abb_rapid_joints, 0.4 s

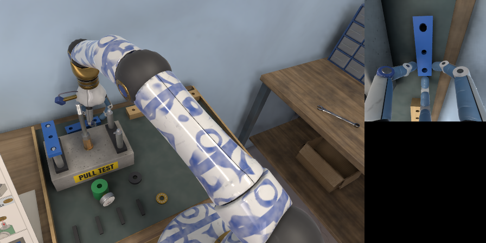R joints -18 66 -10 53 11 63 35, 665 146 809, -1 0 -100, 90 -44 -1, 33, tips 0 -28 146, 22 12 146, -18 10 144. Torso joints 516. Base. Camera 42 229 1453, 56 -40 -73, -47 -88 11
MoveAbsJ [-17.8,66.0,-10.0,52.7,10.6,62.5,34.8], vmax, fine, tool0;
g_MoveTo 33.1;
Set_thumb [0.0,-28.1,145.8];
Set_index [22.4,11.8,145.6];
Set_middle [-17.6,9.9,144.4];
Set_torso [516.0];
Set_base [0.0,0.0,0.0];

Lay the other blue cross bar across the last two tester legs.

MoveAbsJ [-17.9,64.3,-10.0,52.4,10.2,64.4,34.1], vmax, fine, tool0;
g_MoveTo 48.8;
Set_thumb [0.0,-32.6,146.8];
Set_index [28.4,15.8,146.6];
Set_middle [-27.8,15.9,146.6];
